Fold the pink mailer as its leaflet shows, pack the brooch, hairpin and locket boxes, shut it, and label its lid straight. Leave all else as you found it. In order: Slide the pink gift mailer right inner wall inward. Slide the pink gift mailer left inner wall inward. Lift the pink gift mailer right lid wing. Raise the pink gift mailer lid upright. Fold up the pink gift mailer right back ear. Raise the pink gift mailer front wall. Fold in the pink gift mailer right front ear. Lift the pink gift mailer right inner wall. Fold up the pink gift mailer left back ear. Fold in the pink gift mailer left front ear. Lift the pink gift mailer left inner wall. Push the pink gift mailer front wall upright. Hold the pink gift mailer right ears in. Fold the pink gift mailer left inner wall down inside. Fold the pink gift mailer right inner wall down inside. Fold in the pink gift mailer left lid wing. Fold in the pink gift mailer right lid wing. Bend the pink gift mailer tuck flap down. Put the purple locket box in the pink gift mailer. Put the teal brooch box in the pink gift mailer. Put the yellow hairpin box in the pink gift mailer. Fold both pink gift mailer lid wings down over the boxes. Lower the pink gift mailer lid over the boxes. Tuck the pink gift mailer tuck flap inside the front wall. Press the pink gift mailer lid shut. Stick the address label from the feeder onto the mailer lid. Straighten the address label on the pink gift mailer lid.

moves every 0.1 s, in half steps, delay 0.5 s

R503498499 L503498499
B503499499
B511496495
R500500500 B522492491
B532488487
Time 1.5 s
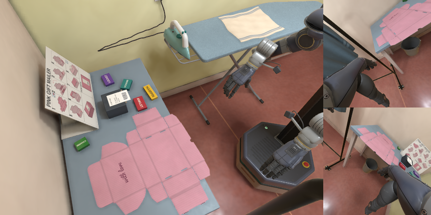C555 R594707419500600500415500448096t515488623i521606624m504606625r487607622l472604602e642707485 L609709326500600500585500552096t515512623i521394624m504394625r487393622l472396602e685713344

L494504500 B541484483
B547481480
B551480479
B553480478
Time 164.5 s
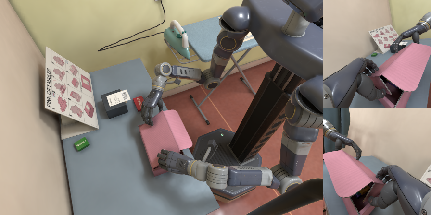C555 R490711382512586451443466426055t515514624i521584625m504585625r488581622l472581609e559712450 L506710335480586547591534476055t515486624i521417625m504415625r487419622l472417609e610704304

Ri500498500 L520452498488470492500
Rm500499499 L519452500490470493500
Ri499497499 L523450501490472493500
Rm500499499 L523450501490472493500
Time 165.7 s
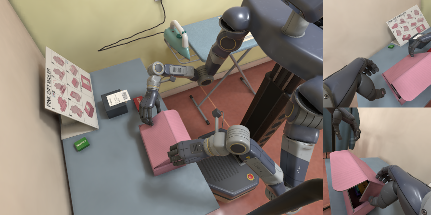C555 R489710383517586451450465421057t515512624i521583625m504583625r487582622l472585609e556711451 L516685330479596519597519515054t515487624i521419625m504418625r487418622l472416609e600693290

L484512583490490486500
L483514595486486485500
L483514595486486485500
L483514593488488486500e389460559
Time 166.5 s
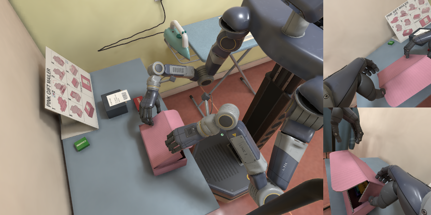C555 R489710383517586451450465421056t515512624i521582625m504582625r487582622l472585609e556711451 L513687344486599510597511523054t515487624i521419625m504418625r487418622l472416609e580686292

R458512493506486521500i499498500 L494534506502500494500
R451514489505484523500 L497518495
R452514487505484523500m500500499 L501504498
R451518489504486520500i500502500
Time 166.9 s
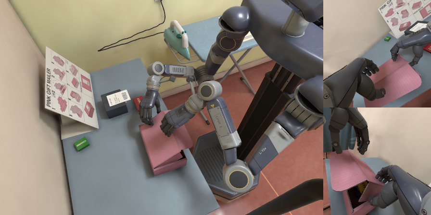C555 R489710383517586451450465421056t515512624i521582625m504582625r487582622l472585609e556711451 L509692364496600500595504531054t515487624i521419625m504418625r487418622l472416609e559679307

R457528491503490518500 L503502499499500504500
R475546492i501502500 L499508497495500515500
R492552493 L493514496493500523500
R499530496 L485518493493502521500e514506483
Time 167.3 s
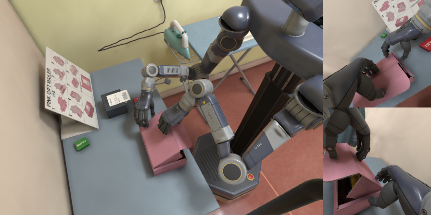C555 R479714381509589456464462415055t515512624i520580625m504582626r487582622l472585609e546707453 L507699368500600500595500532055t515488624i521419625m504418625r487418622l472416609e558681311

R503508499500500500500 L478520491496502513500t499497501e509502486
L468518488503500499500e502498492
L468516488506500489500t500494500
Ri500499500 L482508492502498492500t501492500
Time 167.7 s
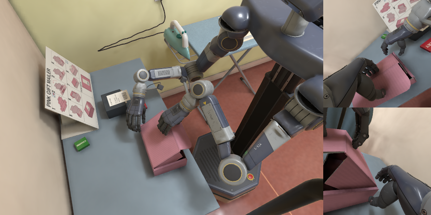C555 R471720380503591458473461412056t515512624i521581626m504582625r487582622l472585609e542705453 L506700368495600498594505532055t515489624i521419625m504418625r487418622l472416609e559682310

L495502496t501491500
Lt502490500
Ri501498500 Lt502490500
Ri501497500 Lt503489500
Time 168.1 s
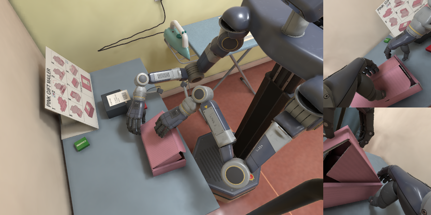C555 R471724379503591458473461412056t515512624i521583625m504582625r487582622l472585609e542706452 L501704366487599496594513531059t514493625i521419625m504418625r487418622l472416609e561682308

hold
L500500500t503490499
Ri502497500
Ri502496500 Lm499501500
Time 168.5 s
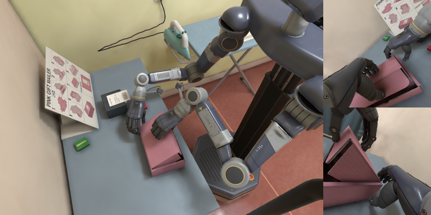C555 R471724379503591458473461412057t515512624i520584625m504582625r487582622l472585609e542706452 L499705365491600496594510532058t513492625i521419625m504418625r487418622l472416609e560682308

hold
Lt503493500
hold
Ri501496500 Lt504493500m500502500
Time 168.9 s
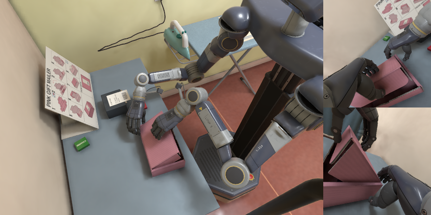C555 R471725379503591458473461412057t515512624i520583625m504582625r487582622l472585609e542706452 L499705365491600496594510532055t514488625i521419625m504418625r487418622l472416609e560682308

L506510502498500508500
Ri501495500 L511520504495500517500t504494500
L515524505495500523500
L513526504494500525500
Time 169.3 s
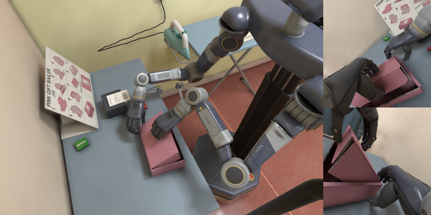C555 R471725379503591458472461412056t515512624i521583625m504582625r487582622l472585609e542706452 L499705365491599496594510532054t514487624i521419625m504418625r487418622l472416609e560682308

L513526504493500523500
L511526504493498521500
L510514503501500504500
L506498502507502483500e494492500
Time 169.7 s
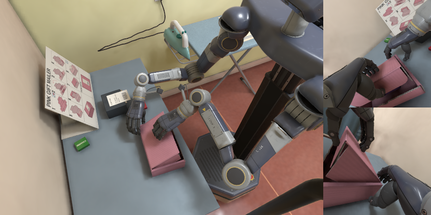C555 R471724379503591458472461412056t515512624i521583625m504582625r487582622l472585609e542706452 L500707365482598493593519531053t515487624i521419625m504419625r487418622l472416609e562684308

L504490501509500471500
L506490502511500466500t502494499m500504499
L508490502511502466500
L508490500511502466500m501507499
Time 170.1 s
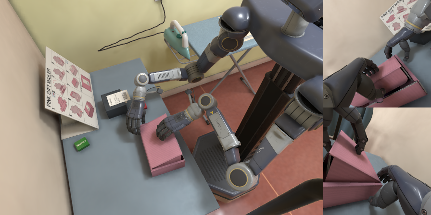C555 R471724379503591458472461412056t515512624i521582625m504582625r487582622l472585609e542706452 L502712366467594489589535530054t515487624i521419625m504418625r487418622l472416609e568688307

L511498504510502469500i500502500m501508499
R502496501i500501500 L517508505508502475500t499495500m501509499
R498476506498512499500i499503500 L521522507504502489500t499496500m500509499e507506498
R494452513496528499500 L522536505499500502500t498498500i499502500m500507500e519516493
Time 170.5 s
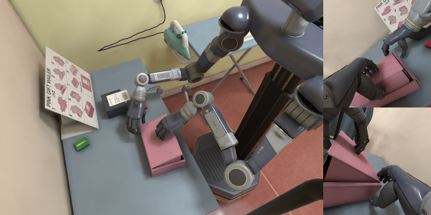C555 R471725379503591458473461412055t515512624i522581625m504582625r487582622l472585609e542706452 L503710366487599495594514531057t517488624i521417625m504414625r487418622l472416609e565686307

R499446525497536497500i499502500 L518538503498500508500t498501500
R506450533497538497500 L510532503500500508500t499504500m500497501
R510452541497538497500i500501500 L506520502498500506500t499505501m500495501
R513454544495536496500 L504510499499500502500t500504500
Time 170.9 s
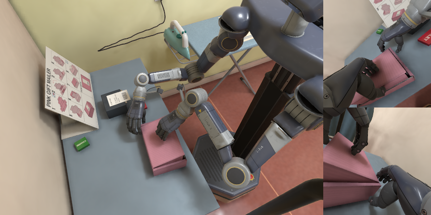C555 R471724379503591458472461413054t515512624i522579625m504582625r487582622l472585609e543706452 L506710367506600501595494530050t517484624i521419625m505419624r487418622l472416609e563685309

R513458544495536496500 Lt500502500i501501501m499497500
R513458544497536497500 Lm499496501
R513456544497538497500
R511458543497536497500 Lm500498500
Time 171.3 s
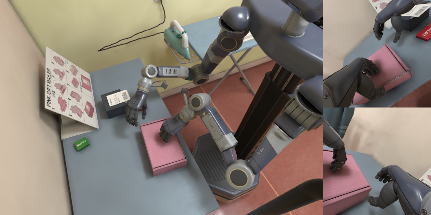C555 R470713385493590456448459425056t515511624i521582625m504582625r487582622l472585609e550709452 L508717368500600500595500530049t515485624i520419625m504422625r487418622l472416609e567689308

R508472528499524497500 Li501500500
R503490509
hold
hold
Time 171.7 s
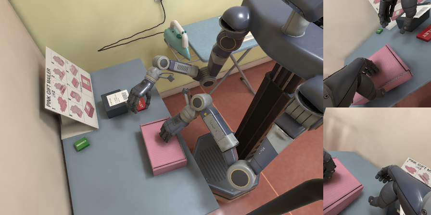C555 R473703396482588456428458444056t515511624i521582625m504582625r487582622l472585609e560712449 L508717368498600500595502530053t515488624i521420626m504419625r487418622l472416609e568689308

Li501499500
hold
Lm500500501
hold
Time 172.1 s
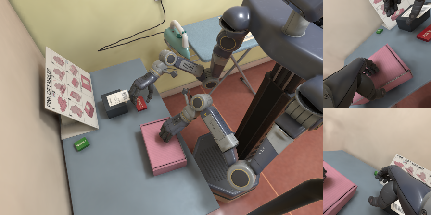C555 R474698401477588458420459456056t515511624i521582625m504582625r487582622l472585609e563713447 L508717368498600500595502530054t515488624i521420625m504418625r487418622l472416609e568689308

R501500498
Li500499501
Li500498501
hold
L506496494t500502500i500495500m501497501r500497500l500498500
L513464473503502499500
R502498501 L521440448503506503500t500502500m500498500e525488453
L535454421506510508500i500500499m500500499e568500431
L545474405507512511500i500501500e610514423
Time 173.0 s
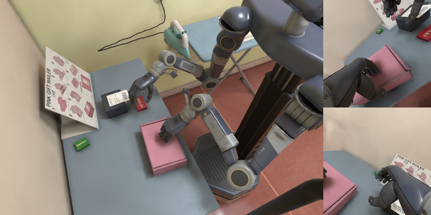C555 R474698400478588458420459456056t515511624i521582625m504582625r487582622l472585609e563713448 L508717368498600500595502530054t515488624i521420626m504418625r487418622l472416609e568689308

L547484404509514511500e632516435
L544486407509512511500e642510448
L544486407507512511500e646502464
L542484406507512511500e648490475
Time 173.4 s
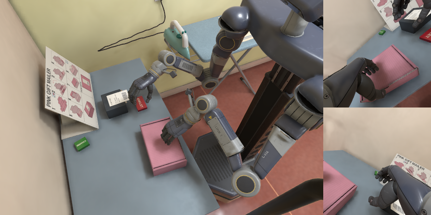C555 R473698401478588458420459456056t515511624i521582625m504582625r487582622l472585609e563713448 L511709360496600501596503526059t515490624i521415626m504415626r487416622l472414609e570688303

L543484402507512511500e648478488
L541486410507510511500e631470497
L526492445504504508500
hold
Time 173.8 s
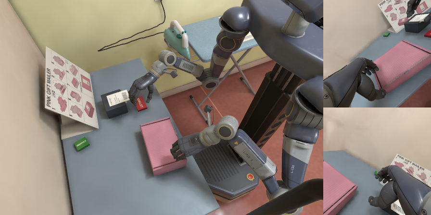C555 R473698400478588458420459456056t515511624i521582625m504582625r487582622l472585609e563713448 L522705337487599510598511516059t515490624i521416626m505416625r487416622l472414609e607691287

hold
hold
L502500501500500500500
hold
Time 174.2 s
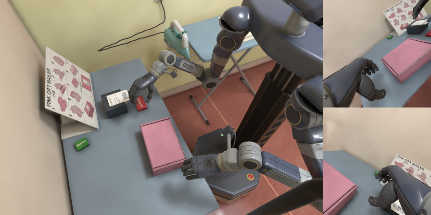C555 R474698400478588458420459456056t515511624i521582625m504582625r487582622l472585609e563713447 L529702320481597515598518510059t515490624i521416626m505416625r487416622l472414609e630687286

R504498501
R503498503
hold
hold
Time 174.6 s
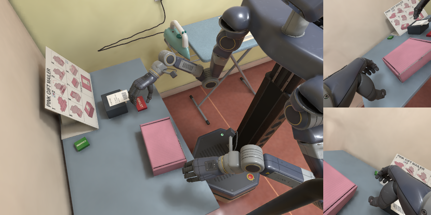C555 R473698400478588459420459456056t515511624i521582625m504582625r487582622l472585609e563713448 L529702319480597516598518510059t515490624i521416626m505416625r487416622l472414609e633686286

hold
L502498501 B495500500
B482500500
B466501500
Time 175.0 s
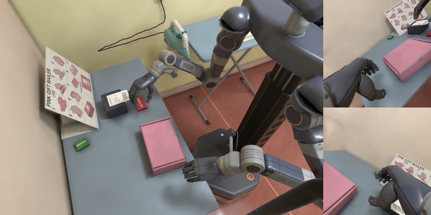C555 R474698401478588459420459456056t515511624i521582625m504582625r487582622l472585609e563713447 L529702319480597516598518510059t515490624i521416626m505416625r487416622l472414609e633686286

B456501500
B455501500
B462501500
B477500500
hold
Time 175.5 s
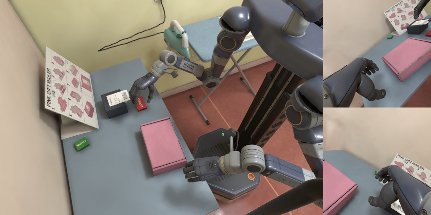C555 R475699401478588459420460455056t515511624i521582625m504582625r487582622l472585609e566713449 L531703320481597516598518510059t515490624i521416626m505416625r487416622l472414609e636686287

hold
hold
hold
hold
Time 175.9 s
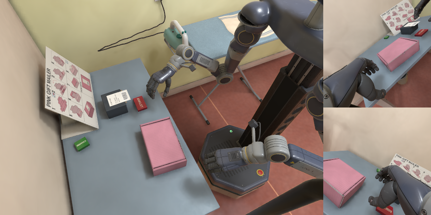C555 R496697409477588458421458456056t515511624i521582625m504582625r487582622l472585609e584713455 L552701328480597515598519510059t515490624i521416626m505416625r487416622l472414609e654686294

hold
hold
hold
hold
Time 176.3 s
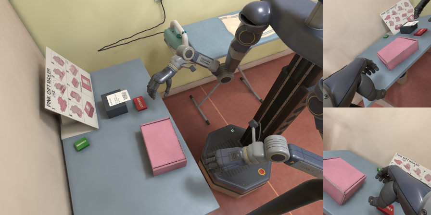C555 R495699409478588459420459455056t515511624i521582625m504582625r487582622l472585609e585713456 L550703327481597516598518510059t515490624i521416626m505416625r487416622l472414609e655686294

hold
Rt500499500i500501500
Rt500495501i499506501m500490496r500496499l500499500
Rt500487501i497515501m500474483r500480490l502484499
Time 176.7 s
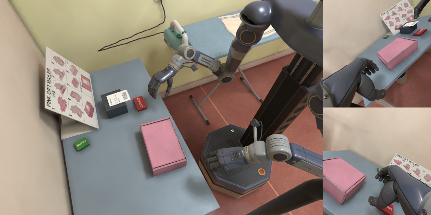C555 R496698409477588458420459456056t515511624i521582625m504582625r487582622l472585609e585713456 L552702328480597516598518510059t515490624i521416626m505416625r487416622l472414609e655686295

Rt500481499i495518499m501467465r502461469l505462487
Rt500482498i495515497m502475457r503464454l506458466
Rr502482458l504473456
Ri499504499m501497486l501492466
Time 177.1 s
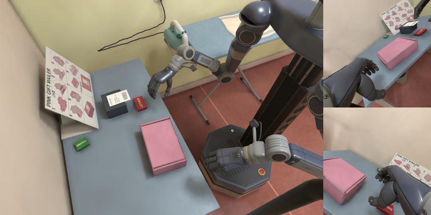C555 R496698409478588459420459456056t515511624i521582625m504582625r487582622l472585609e585713456 L551702328480597516598518510059t515490624i521416626m505416625r487416622l472414609e655686295

Rm501499495l500500484
Rr500500498
R499500504t500505502i500490502m500500499r500500499l501501498 L496500501500504500500t500495500i500504500m499505500r500505500l500505500
R486506517500504506500t500512502i500489502 L474502504496518499500i500510500
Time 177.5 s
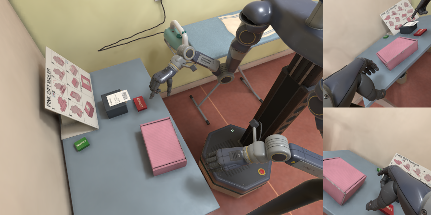C555 R496698409478588459420459456067t515492624i516602625m505547589r489543591l478546594e585713456 L551702328480597516598518510059t515490624i521416626m505416625r487416622l472414609e655686295

R473510527502508513500t500512501i500487501 L451502508492530500500t500495500i500505500m500505500r500505500l500504500
R468512530502510513500t500511500i500489500 L443502509491534501500t500496500i500505500m500505500r500505500l500504500
R467514532502510513500i500490500 L443502509491536501500t500496500m500505500r500505500l500504500
R469512532502510515500i500489500 L443502509492536500500t500501500i500501500m500501500
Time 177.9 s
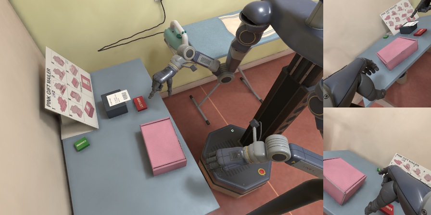C555 R496698409478588459420459456073t515487623i515606624m507544574r490540567l478538561e585713456 L551702328480597516598518510059t515490624i521416626m505416625r487416622l472414609e655686295

R469512532500510515500t500503499i500489500 L443502509492536500500t500491499i500506499m500502500
R470512530500508513500t500510500i500489500 L445502510491536501500t500498500i500501500m500501500
R470512530502508513500t500511500i500488500 L445502510491536501500t500492499i500504499m500503499
R469512532502510513500t500509500i500494500 L443502507491536501500t500502500i500498500m500501500
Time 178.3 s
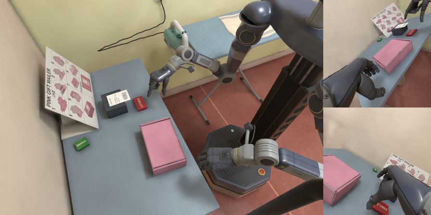C555 R490700414469587461421454459052t515500626i515590626m506544574r490540566l479539560e587713455 L542703329484598515598518490047t515484624i521423626m504422625r487422622l472420609e645681288

R469512532502510513500t500509500i500495500 L443502507491536501500m500499500e423472505
R468512530502510515500t500510500 L445502510490534499500
R468512530502510515500t500503500i500497500 L445502510490534499500m500499500
R470514530502510513500t500509498i501489497m500500499r500500498l500500499 L445502510491536501500
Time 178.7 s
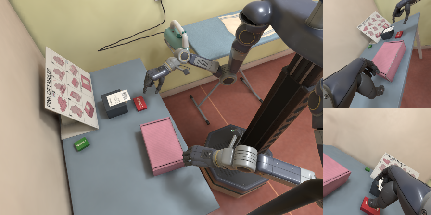C555 R482703420458583464424446464038t515507625i515576626m506544574r490540566l479539560e589713454 L529704330489599512591515461037t515479624i521428625m504425625r487425622l473423609e628674283

R469514526502508515500t500505500i500500499m500499500r500500499l500499500 L445502510491536501500
R473516519500508515500t500508498i500495498m500500499l500500499 L445502508491536501500
R479516512498506514500t501514496i501489496m500500497r500500497l500500498 L445502508492536500500
R487514507497502516500t500499500i499504501m500500501r500500501l500500501 L445502508492536500500
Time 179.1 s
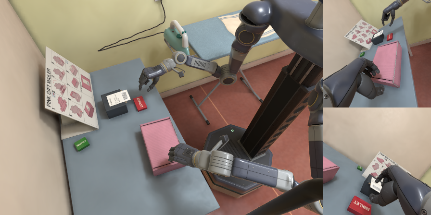C555 R474706427447579469428439469022t515520625i515568626m506544574r490540566l479539560e589713454 L516705332492599508577511437039t515480624i521426625m504425625r487425622l473423609e611668284

R492514504495500517500m500500502 L451502510491532501500
R496512501493500517500 L473500506493518502500
R496512501493500517500 L494500500497506501500
R494512498495500515500
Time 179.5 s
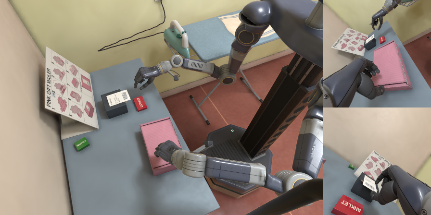C555 R466709433436572473433430473009t515529623i516562624m506543573r490540565l479539559e589713454 L502706334494600503553506416040t515480624i521426625m504425625r487425622l473423609e589662295

R495512496495500515500
R495514496495500517500
R494516498493500517500
R494514498493500517500
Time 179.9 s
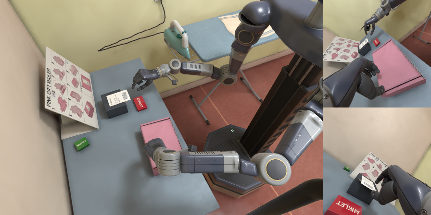C555 R463712434428563471441423477013t515527624i515566625m506544575r490540566l478539560e590714454 L493706336495600499537501407040t515480624i521426625m504425625r487425622l473423609e579658303

R494512498495500517500
R495512496495500517500
R494512498495502515500
hold
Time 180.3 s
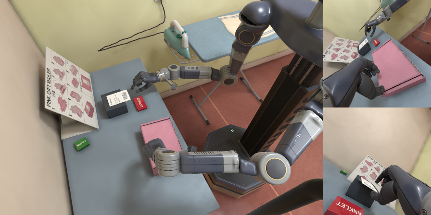C555 R462715433421553468451415480015t515526624i515567625m506544575r490540566l478539560e590714453 L493706335494600499536502407040t515480624i521426625m504425625r487425622l473423609e578658304

hold
hold
hold
hold
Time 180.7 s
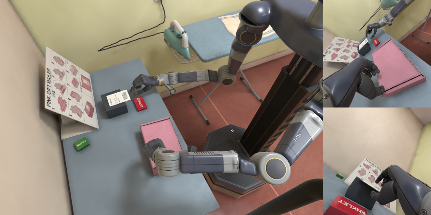C555 R460718433416541466462409485015t515526624i515567625m506544575r490540566l478539560e588713452 L493706335494600499536502407040t515480624i521426625m504425625r487425622l473423609e578658304

hold
L504498499
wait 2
R500498500
R487500494
R474500490
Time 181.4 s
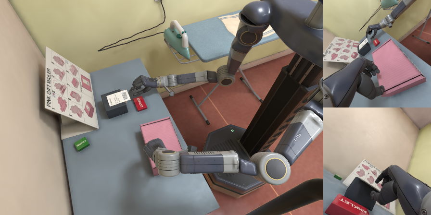C555 R459719433414538466465408486015t515526624i515567625m506544575r490540566l478539560e587713452 L493706335494600499536502407040t515480624i521426625m504425625r487425622l473423609e579658303

R470500488
R473500487499500502500
R486498491
hold
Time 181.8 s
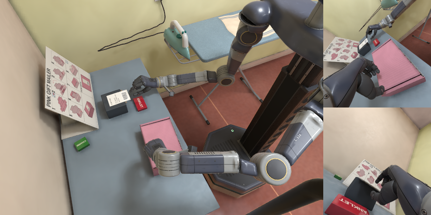C555 R458719432414538466465407486015t515526624i515567625m506544575r490540566l478539560e585713452 L493706335494600499536502407040t515480624i521426625m504425625r487425622l473423609e579658303

R502498501
R502498501t500503500i500496500
Rt500504500
Rt500504500i501495500
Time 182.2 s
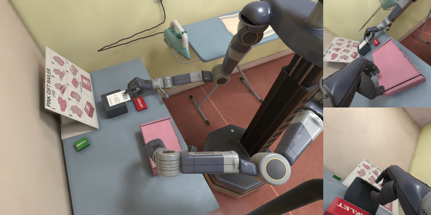C555 R452720429414537466465407486015t515526624i515567625m506544575r490540566l478539560e580712453 L493706335494600499536502407040t515480624i521426625m504425625r487425622l473423609e579658303

Rt500503500i501495500
Rt500503500i501495500
Rt500503500i500495500
Rt500503500i500495500
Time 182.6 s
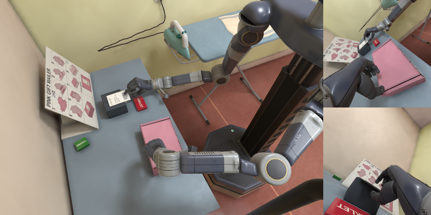C555 R452719429414537466465407486012t515527624i515565625m506544575r490540566l478539560e579712453 L493706335494600499536502407040t515480624i521426625m504425625r487425622l473423609e579658303

Rt499503500i500495500
Rt500503500i501495500
Rt500504501i501495500
Ri500499500
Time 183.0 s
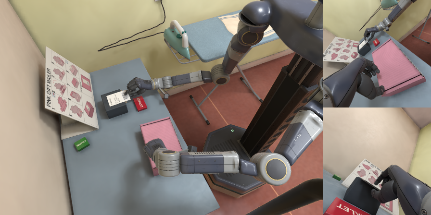C555 R452719430414537466465407486004t515532624i516559625m506544575r490540566l478539560e579712453 L493706335494600499536502407040t515480624i521426625m504425625r487425622l473423609e579658303

Rt500505500i500500499
Rt500506499i500501499
Rt500505498i501493498m500500499r500500499l501500499
Rt500505498i501492498m500500497r500500497l501500497
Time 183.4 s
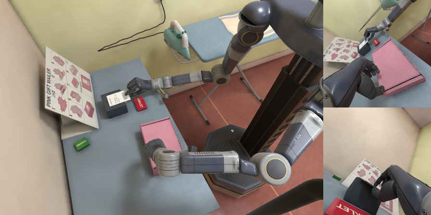C555 R452719430414537466466407486000t515535624i516554626m506544575r490540566l478539560e579712453 L493706335494600499536502407040t515480624i521426625m504425625r487425622l473423609e579658303

hold
Rm500500497r500500497l501500497
Rm500500497r500500497
hold
Rm500500497r500501498l500501499
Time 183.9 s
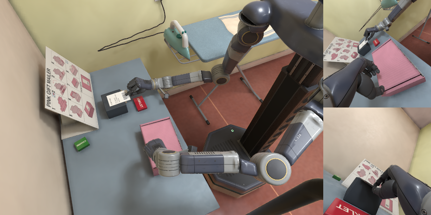C555 R452719430414537466466407486000t515539625i517553626m506544574r490540566l478539560e579712453 L493706335494600499536502407040t515480624i521426625m504425625r487425622l473423609e579658303

hold
hold
hold
R506492502
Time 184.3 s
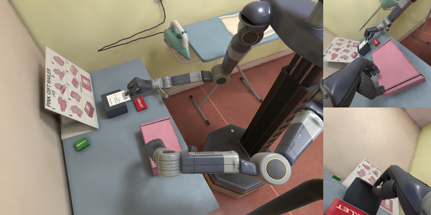C555 R452719429414537466466407486000t515539624i516552626m506544570r490540562l479539556e579712453 L493706335494600499536502407040t515480624i521426625m504425625r487425622l473423609e579658303

R511480504r500501499l500501499
R520454509
R528426511
R530414512
